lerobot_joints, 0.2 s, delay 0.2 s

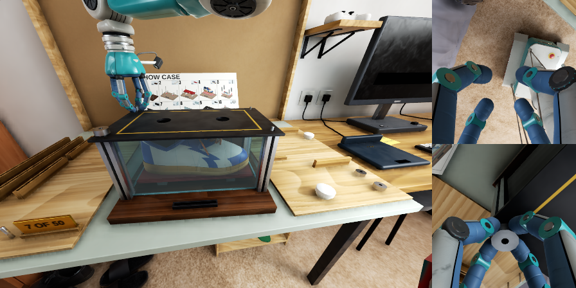R joints 92 9 -64 24 81 -91 -117, 610 -72 196, 0 1 -100, -86 51 0, 17, tips 0 -14 123, 15 0 122, 0 17 122, -16 0 122. L joints 118 88 -114 126 -72 72 19, 365 333 261, 1 0 -100, 85 -53 1, 34, tips 0 24 123, 24 0 123, 0 -24 123, -23 0 123. Torso joints 437. Base. Head -32 29. Camera 154 -48 297, 74 -46 -48, -53 -85 0
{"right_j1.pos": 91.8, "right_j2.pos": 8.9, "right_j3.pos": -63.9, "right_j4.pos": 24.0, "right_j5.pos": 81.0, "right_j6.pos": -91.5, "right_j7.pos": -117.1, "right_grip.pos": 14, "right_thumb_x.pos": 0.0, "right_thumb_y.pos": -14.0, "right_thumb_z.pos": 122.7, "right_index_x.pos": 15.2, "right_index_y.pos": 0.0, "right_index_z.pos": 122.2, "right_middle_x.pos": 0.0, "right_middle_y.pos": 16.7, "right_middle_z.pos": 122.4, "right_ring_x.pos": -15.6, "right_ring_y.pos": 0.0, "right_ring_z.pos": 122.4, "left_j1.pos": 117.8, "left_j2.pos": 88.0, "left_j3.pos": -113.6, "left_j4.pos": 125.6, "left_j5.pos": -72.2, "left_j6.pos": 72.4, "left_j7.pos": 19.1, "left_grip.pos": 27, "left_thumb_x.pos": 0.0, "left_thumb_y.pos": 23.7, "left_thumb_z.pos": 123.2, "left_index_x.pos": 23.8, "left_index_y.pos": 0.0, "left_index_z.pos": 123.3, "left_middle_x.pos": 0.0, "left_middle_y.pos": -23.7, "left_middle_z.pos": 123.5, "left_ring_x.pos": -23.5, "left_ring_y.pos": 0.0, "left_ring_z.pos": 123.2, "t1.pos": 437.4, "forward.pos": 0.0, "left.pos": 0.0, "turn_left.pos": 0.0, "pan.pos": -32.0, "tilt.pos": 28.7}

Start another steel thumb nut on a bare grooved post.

{"right_j1.pos": 92.2, "right_j2.pos": 10.8, "right_j3.pos": -68.5, "right_j4.pos": 27.5, "right_j5.pos": 85.7, "right_j6.pos": -90.9, "right_j7.pos": -78.9, "right_grip.pos": 2, "right_thumb_x.pos": 0.0, "right_thumb_y.pos": 4.9, "right_thumb_z.pos": 110.9, "right_index_x.pos": -10.6, "right_index_y.pos": 0.0, "right_index_z.pos": 104.7, "right_middle_x.pos": -2.0, "right_middle_y.pos": -10.3, "right_middle_z.pos": 105.4, "right_ring_x.pos": 11.4, "right_ring_y.pos": 0.0, "right_ring_z.pos": 104.0, "left_j1.pos": 118.1, "left_j2.pos": 88.2, "left_j3.pos": -113.4, "left_j4.pos": 125.6, "left_j5.pos": -72.0, "left_j6.pos": 72.7, "left_j7.pos": 19.1, "left_grip.pos": 27, "left_thumb_x.pos": 0.0, "left_thumb_y.pos": 23.8, "left_thumb_z.pos": 123.2, "left_index_x.pos": 23.4, "left_index_y.pos": 0.0, "left_index_z.pos": 123.2, "left_middle_x.pos": 0.0, "left_middle_y.pos": -24.0, "left_middle_z.pos": 123.6, "left_ring_x.pos": -23.9, "left_ring_y.pos": 0.0, "left_ring_z.pos": 123.6, "t1.pos": 435.4, "forward.pos": -0.1, "left.pos": 0.0, "turn_left.pos": 0.0, "pan.pos": -31.9, "tilt.pos": 28.7}
